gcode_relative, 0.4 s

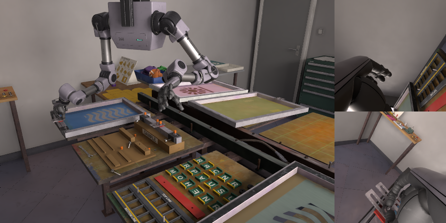R 314 -391 41, 1 0 -100, -27 -96 -1, 0, tips 14 35 109, 22 55 109, 5 43 64, -12 41 57, -28 39 52. L 427 414 282, 42 53 -74, -90 36 -26, 96, tips 15 12 123, 26 -105 124, 5 -106 125, -16 -106 122, -40 -102 103. Base. Camera 1361 842 668, -84 -40 -36, -43 90 0

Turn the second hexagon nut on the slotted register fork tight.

T1 G91 G1 X1.3 Y-1.3 Z-0.7 A0.0 B-0.1 C20.3 S0.8
T1 M100 (thumb) -2.0 -9.1 3.0
T1 M100 (index) 1.0 6.9 3.0
T1 M100 (middle) 0.0 -0.8 2.5
T1 M100 (ring) -0.1 -0.1 1.4
T1 M100 (little) -0.2 -1.2 1.3
